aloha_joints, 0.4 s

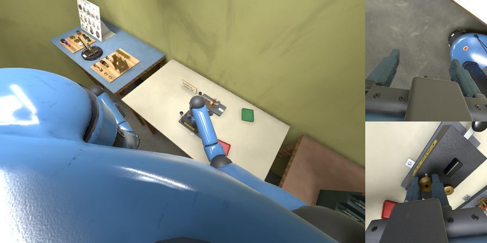R joints -40 19 87 0 -107 -78, 440 87 116, 0 0 -100, 88 47 0, 22. L joints 60 15 95 0 -110 -60, 300 597 123, 0 0 -100, 0 -100 0, 94. Torso joints 801. Base. Camera 87 24 855, 40 16 -90, 38 -93 0
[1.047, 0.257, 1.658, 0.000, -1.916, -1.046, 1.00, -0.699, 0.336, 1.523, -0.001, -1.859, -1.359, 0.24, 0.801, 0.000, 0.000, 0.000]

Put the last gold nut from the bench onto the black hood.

[1.047, 0.257, 1.658, 0.000, -1.916, -1.047, 1.00, -0.704, 0.339, 1.503, -0.001, -1.842, -1.454, 0.00, 0.801, 0.000, 0.000, 0.000]
